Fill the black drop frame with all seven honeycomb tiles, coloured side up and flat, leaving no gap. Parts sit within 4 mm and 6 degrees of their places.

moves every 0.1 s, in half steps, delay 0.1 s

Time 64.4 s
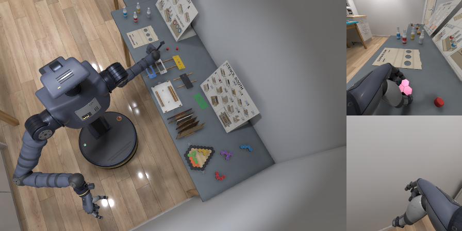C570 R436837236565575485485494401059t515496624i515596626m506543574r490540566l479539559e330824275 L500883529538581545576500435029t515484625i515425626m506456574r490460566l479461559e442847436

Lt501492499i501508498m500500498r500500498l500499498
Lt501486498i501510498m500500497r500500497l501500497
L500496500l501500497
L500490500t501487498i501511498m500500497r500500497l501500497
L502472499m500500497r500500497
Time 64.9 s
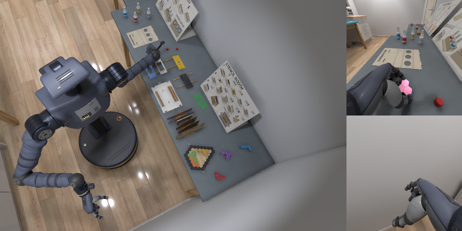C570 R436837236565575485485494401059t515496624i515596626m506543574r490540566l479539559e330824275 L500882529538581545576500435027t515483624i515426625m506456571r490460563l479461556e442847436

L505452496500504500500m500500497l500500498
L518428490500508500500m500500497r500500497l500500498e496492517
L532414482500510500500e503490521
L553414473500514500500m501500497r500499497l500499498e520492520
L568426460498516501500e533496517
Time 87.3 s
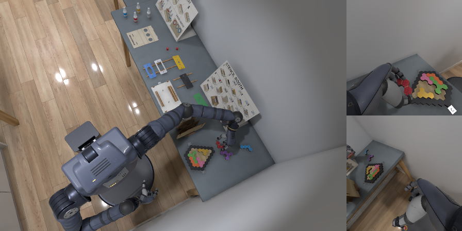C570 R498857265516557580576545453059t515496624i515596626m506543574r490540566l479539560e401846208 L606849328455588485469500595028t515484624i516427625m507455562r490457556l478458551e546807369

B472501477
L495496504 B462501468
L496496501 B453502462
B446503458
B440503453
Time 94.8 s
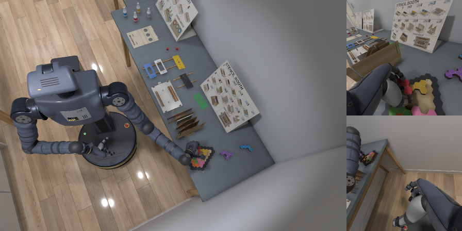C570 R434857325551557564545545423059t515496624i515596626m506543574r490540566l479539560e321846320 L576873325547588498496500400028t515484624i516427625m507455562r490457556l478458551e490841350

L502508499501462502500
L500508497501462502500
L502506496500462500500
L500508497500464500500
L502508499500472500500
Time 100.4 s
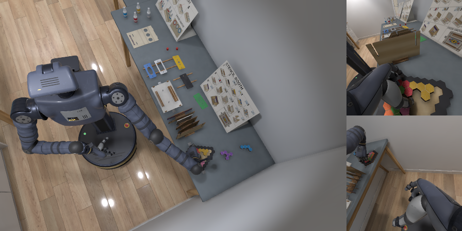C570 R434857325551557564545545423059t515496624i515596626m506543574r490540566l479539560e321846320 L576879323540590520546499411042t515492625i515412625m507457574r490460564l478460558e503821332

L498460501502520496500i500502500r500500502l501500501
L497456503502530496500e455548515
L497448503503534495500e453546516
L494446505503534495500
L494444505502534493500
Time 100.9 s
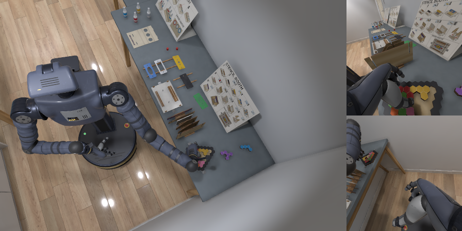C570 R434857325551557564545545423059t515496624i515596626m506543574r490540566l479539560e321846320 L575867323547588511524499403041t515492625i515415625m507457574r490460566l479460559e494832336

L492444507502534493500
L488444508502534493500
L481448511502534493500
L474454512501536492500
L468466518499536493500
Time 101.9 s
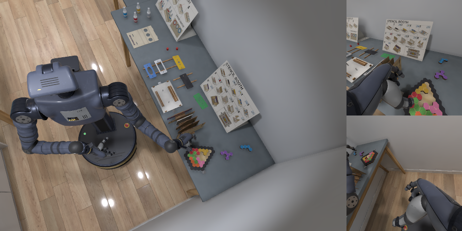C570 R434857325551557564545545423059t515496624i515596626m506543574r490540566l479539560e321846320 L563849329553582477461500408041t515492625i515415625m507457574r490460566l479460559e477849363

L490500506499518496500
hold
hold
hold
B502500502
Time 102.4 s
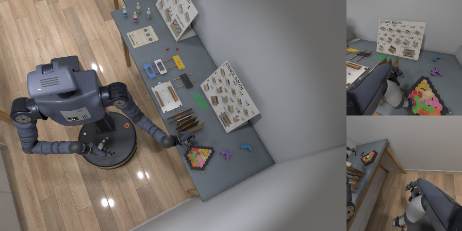C570 R434857325551557564545545423059t515496624i515596626m506543574r490540566l479539560e321845320 L561849330552580471451500413041t515492625i515415625m507457574r490460566l479460559e474851372

B509500507
B520500514
B531501521
L503504495 B540501527
B549501532
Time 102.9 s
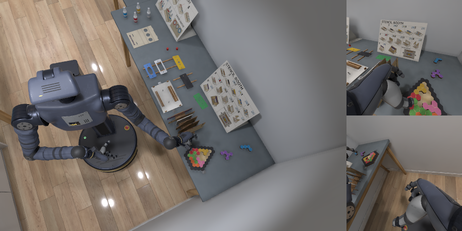C570 R439857318548557566549545425059t515496624i515596626m506543574r490540566l479539560e325845310 L565849329554580474456500410041t515492625i515415625m507457574r490460566l479460559e476851367

B556502538
B561502544
B565503545
B568503546
R503500500 B569503547
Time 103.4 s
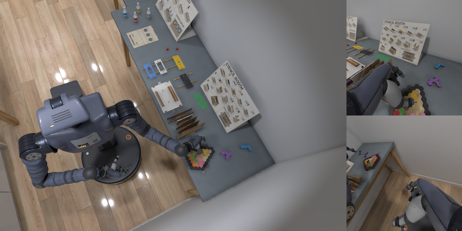C570 R457857295537557573560545434059t515496624i515596626m506543574r490540566l479539560e345845272 L581849326557580482470500405041t515492625i515415625m507457574r490460566l479460559e486851351

B568503546
L500500503 B566503545
L500500503 B561502542
B555502537
B547502533
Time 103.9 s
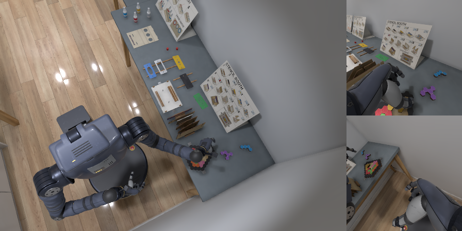C570 R481857274525557578570545445059t515496624i515596626m506543574r490540566l479539560e375846232 L598849324559580492486500401041t515492625i515415625m507457574r490460566l479460559e500851333

B539501527
B529501519
L498498501 B519501512
R496498501 L497498500
hold
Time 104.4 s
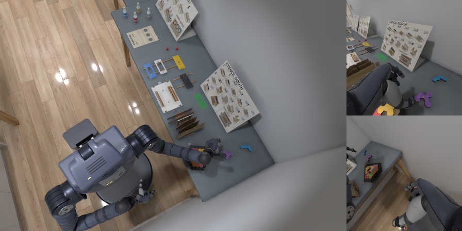C570 R494857265518557580574546451059t515496624i515596626m506543574r490540566l479539560e394846212 L607849324560580497494500400041t515492625i515415625m507457574r490460566l479460559e509851325

hold
hold
hold
hold
hold
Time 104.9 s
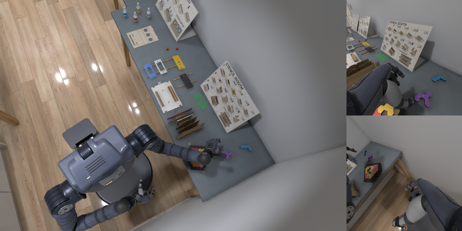C570 R493857265519557580574545450059t515496624i515596626m506543574r490540566l479539560e394845212 L606849324560580497494500400041t515492625i515415625m507457574r490460566l479460559e509851324

R498500501 L498498501
hold
hold
L505508496500490500500t500499500i500503500 B500500500
L510516494500478500500t500497500i500505500
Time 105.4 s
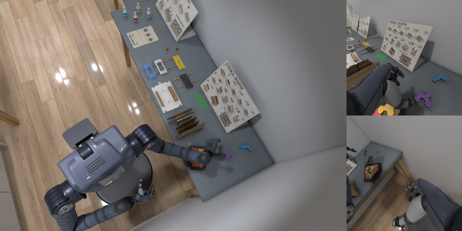C570 R493857265519557580574545450059t515496624i515596626m506543574r490540566l479539560e394845212 L606849324560580497495500400041t515492625i515415625m507457574r490460566l479460559e509851324

L515524490500470500500
L519532486500464500500i500504500
L525540483500462500500t500497500
L528548484500462500500
L531552484500462500500t500497500
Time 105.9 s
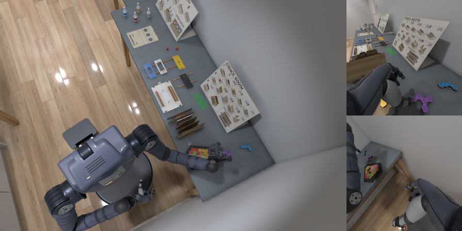C570 R493857265519557580574545450059t515496624i515596626m506543574r490540566l479539560e394845212 L611858322558580515525500403034t515488625i515421625m507457574r490460566l479460559e517849313

L532554482500462500500t500499500i500503500
L532552482500462500500t501495499i501507499m500500499r500500498l500500499
L531552484498464501500t500499500i500502500m499500500r500499500l500501500
L524548488498464501500t500499500i500497500r500500501
L516540491500466500500t500501500r500500501
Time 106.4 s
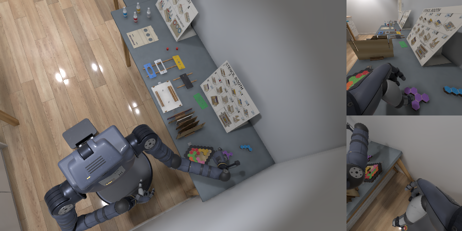C570 R493857265519557580574545450059t515496624i515596626m506543574r490540566l479539560e394845212 L620872318549580534557500418028t515484624i515425625m506457573r490460565l479461559e531840299

L509532495499476498500
L503526497497486500500
L499516498498494501500
hold
L500500500500500500500
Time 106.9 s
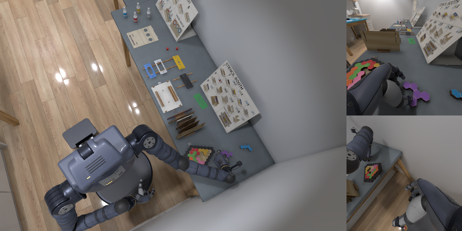C570 R493857266519557580574545450059t515496624i515596626m506543574r490540566l479539560e394845212 L621879318543580542570500428031t515485624i515421625m506457574r490460566l479461559e541831295

hold
hold
L495502512500498500500t500494500i500505500
L491506521500496500500
L493510517i500505500
L498512507500498500500t500496500i500505500
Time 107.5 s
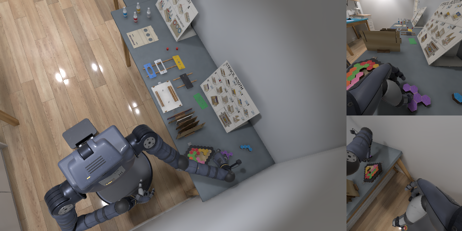C570 R493857265519557580574545450059t515496624i515596626m506543574r490540566l479539560e394845212 L620880320542580542571500429024t515480624i515425625m506457574r490460566l479461559e541832296

L498514501t500496500i500505500
L499514498t500496500i500505500
L500510500t500496500i500505500
L500506500t500496500i500505500
Lt500496500i500505500
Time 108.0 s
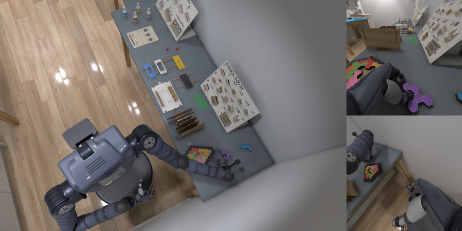C570 R493857265519557580574545450059t515496624i515596626m506543574r490540566l479539560e394845212 L620883321542580543571500430015t515475624i515432625m506457574r490460566l479461559e541831297

Lt500496500i500505500
L500500500t500496500i500505500
Lt500495500i500503500
Lt500497499i500504499
Lt501493498i501508498m501500498r500500498l500499498
L500498500t501489497i502512496m501500497r500500497l501500497
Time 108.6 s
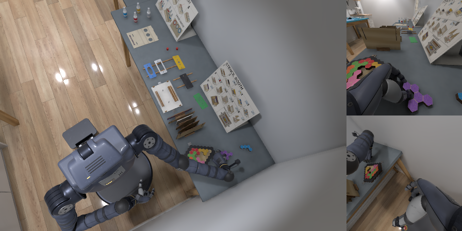C570 R493857265519557580574545450059t515496624i515596626m506543574r490540566l479539560e394845212 L620883321542580543571500430009t515471625i515436626m506457574r490460566l479461559e542831297

L500494500t501489497m500500497r500500497l501499497
L500486500500506500500t501488497i502513496m500500497r500500497l501499497
L498480501500512500500i501512497m500500497r500500497
L497478503500522500500m500500497r500500497l500500498
L497478503500532500500m500500497r500500497l500500498
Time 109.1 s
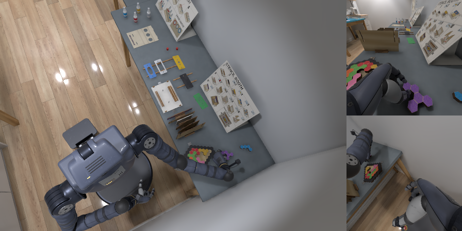C570 R493857265519557580574545450059t515496624i515596626m506543574r490540566l479539560e394845212 L620880321544580540567500426009t515471625i516438626m507457569r490460561l479460555e539833297

L497474503500538500500
L497470503500540500500t501487496m500500497r500499497l500499498e451540538
L495468504500540500500e454534542
L497466503500540500500e459528541
L497464503502538499500t501488497i502512496m500499498r499499499l500499499
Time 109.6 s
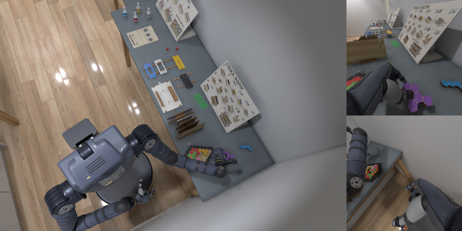C570 R493857265519557580574545450059t515496624i515596626m506543574r490540566l479539560e394846212 L619872321555581521537500407008t515470624i515437626m507457565r490459557l479459552e526844305

L495464504502538499500
L494464502500540500500
L494462502500540500500m500499499r500499499l500500499
L494462502500540500500
L494464502500538500500
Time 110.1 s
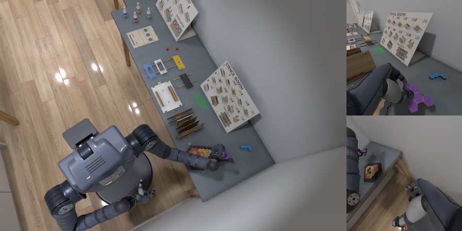C570 R493857265519557580574545450059t515496624i515596626m506543574r490540566l479539560e394845212 L618862320559581501501500400009t515471624i516438626m507455563r490458556l478458551e517849316

L493464501499538498500e481504554
L492464499499540498500
L490464501500540500500
L489466499500540500500
L487466498500538500500
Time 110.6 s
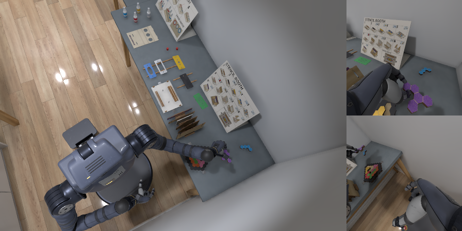C570 R493857266519557580574545450059t515496624i515596626m506543574r490540566l479539560e394845212 L616853319555581479465500406010t515471624i516438626m507455562r490458556l478458551e512850329

L485468497500538500500e487490556
L482470497500540500500e486488560
L479472494499540498500e483488557
L475478493499540498500
L472482492500540500500
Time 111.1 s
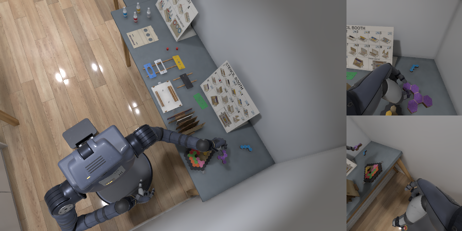C570 R493857266519557580574545450059t515496624i515596626m506543574r490540566l479539560e394845212 L611845317545580461434500425010t515471624i516438626m507455562r490458556l478458551e508847344

L471488491500538500500
L470494489500538500500
L470500489500540500500
L470504489498540501500
L471510491498540501500
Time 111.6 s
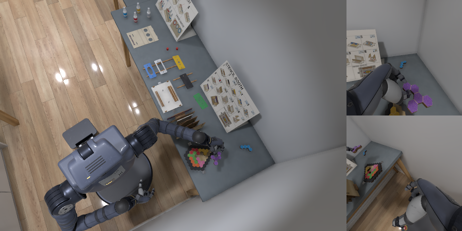C570 R493857265519557580574545450059t515496624i515596626m506543574r490540566l479539560e394845212 L602843314528581448411501454010t515471624i516438626m507455562r490458556l478458551e502843357

L472516490500540500500
L477522491500538500500
L479526491500538500500e490470543
L483530493498540501500
L486532493498540501500
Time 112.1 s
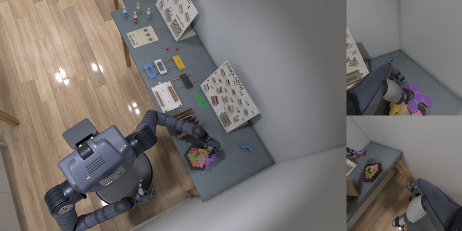C570 R493857265519557580574545450059t515496624i515596626m506543574r490540566l479539560e394845212 L595849311507581442401500488010t515471624i516438626m507455562r490458556l478458551e497836368

L488532495499540498500
L490534495499540498500
L493536495500538500500
L495534497500538500500
L496536495500540500500
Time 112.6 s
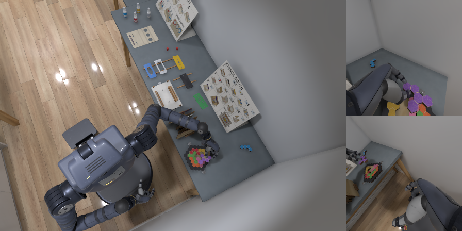C570 R493857265519557580574545450059t515496624i515596626m506543574r490540566l479539560e394845212 L591858310486580442403500525010t515471624i516438626m507455562r490458556l478458551e501829375

L497536497500540500500
L499536496500540500500
L499534496500540500500
L500532497500538500500
L500532497500538500500
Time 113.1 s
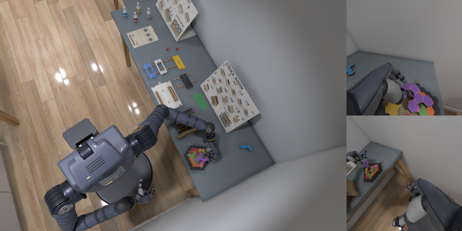C570 R493857265519557580574545450059t515496624i515596626m506543574r490540566l479539560e394845212 L590868309465580451419500558010t515471624i516438626m507455562r490458556l478458551e512828374

L500528497500540500500
L503524497502540499500
L503522497502540499500
L502520496500538500500
L500518497500530500500
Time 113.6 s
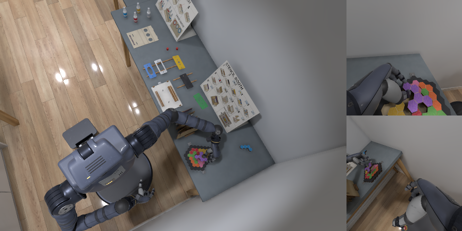C570 R493857265519557580574545450059t515496624i515596626m506543574r490540566l479539560e394845212 L590875309450580467445500584010t515471624i516438626m507455562r490458556l478458551e526826367

L502516499500520500500
hold
L500502500502502499500
L497500500
hold
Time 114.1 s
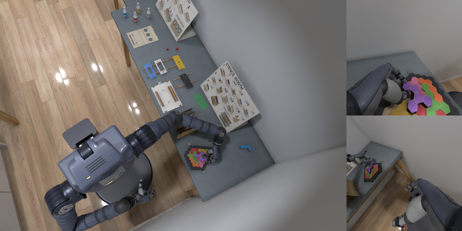C570 R493857266519557580574545450059t515496624i515596626m506543574r490540566l479539560e394845212 L590877309447581474456500590010t515471624i516438626m507455562r490458556l478458551e533825363

hold
hold
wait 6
L503502503500496506500
L507506505501494510500
L507506505501494507500
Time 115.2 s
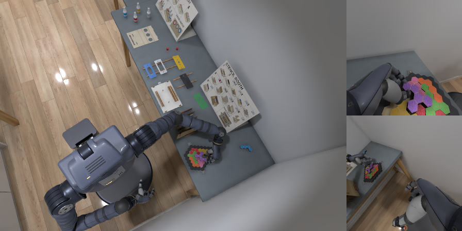C570 R493857265519557580574545450059t515496624i515596626m506543574r490540566l479539560e394845212 L590878309445579473454499589010t515471624i516438626m507455562r490458556l478458551e533825363

L504504502
L500506500500500500500
L497506500
hold
L500502500
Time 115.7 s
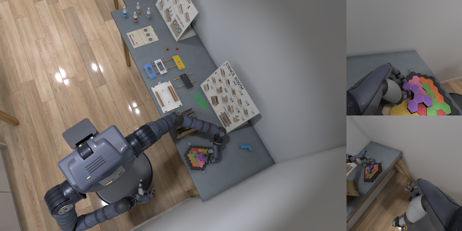C570 R493857265519557580574545450059t515496624i515596626m506543574r490540566l479539560e394845212 L591879310444578472453498588010t515471624i516438626m507455562r490458556l478458551e534825361

hold
hold
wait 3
L498502501
L497502500
L497502500
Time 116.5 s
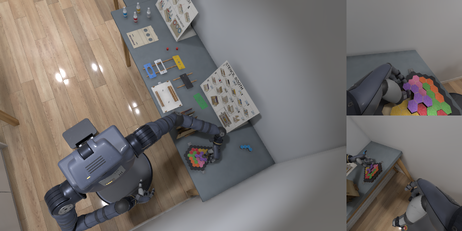C570 R493857265519557580574545450059t515496624i515596626m506543574r490540566l479539560e394845212 L591880310444578472453498588010t515471624i516438626m507455562r490458556l478458551e534825361

L500502500
L500504500
L500506500
hold
hold
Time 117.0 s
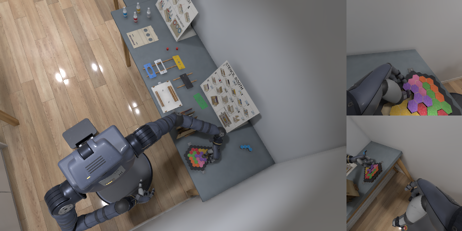C570 R493857265519557580574545450059t515496624i515596626m506543574r490540566l479539560e394845212 L590881310444578472453498588010t515471624i516438626m507455562r490458556l478458551e534826361

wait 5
Lt501493499i500505499
Lt500501500i500501500
Lt500501500i500498500
Lt500502500i500497500
Lt500503500i500496500
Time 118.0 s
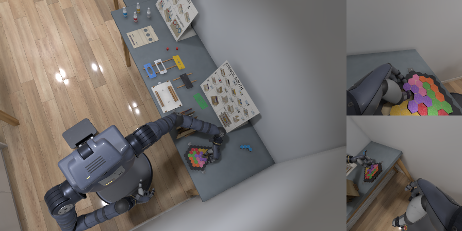C570 R493857266519557580574545450059t515496624i515596626m506543574r490540566l479539560e394845212 L590881310444578472453498588012t515473625i516437626m507455562r490458556l478458551e534826361

Lt500507500i499490500m500500502r500501502l500501501
Lt500512500i499482500m500502507r500503503l501502505
Lt500509499i499482499m500501508r500501506l500501504
Li500485499m500501507r500501504l501502504
Lt500501500m500500505r500500503l501501504
